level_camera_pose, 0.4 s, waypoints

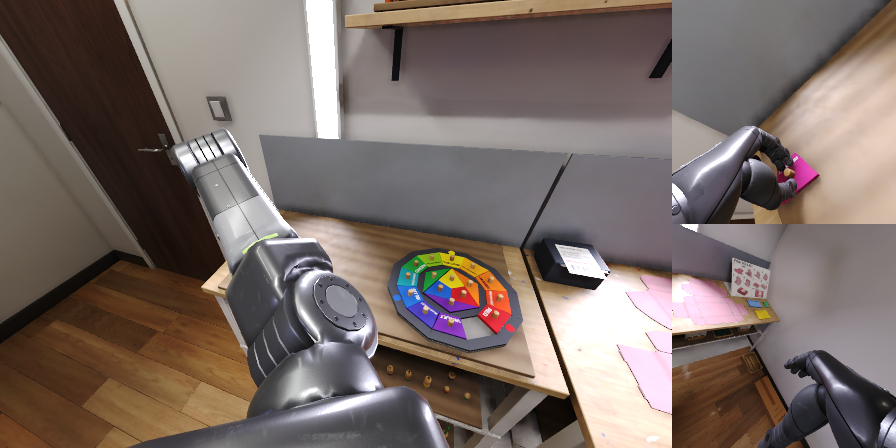R 366 30 -410, 0 100 0, 98 0 19, 96, tips 15 -12 123, 21 106 124, 4 106 125, -13 107 122, -28 104 102. L -251 540 702, 0 100 0, -46 0 -89, 16, tips 15 -30 124, 24 -61 125, 6 -62 125, -10 -40 66, -21 -39 60. Base. Head 79 36. Camera 582, -3 59 81, 100 5 0
R592507147500600500598500519096t500500500i500500500m500500500r500500500l500500500 L437635425500600500454500411016t500500500i500500500m500500500r500500500l500500500 B500500500 E500500

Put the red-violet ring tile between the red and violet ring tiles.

L437635425500600500454500411004t500494500i500507500m500508500l499500499
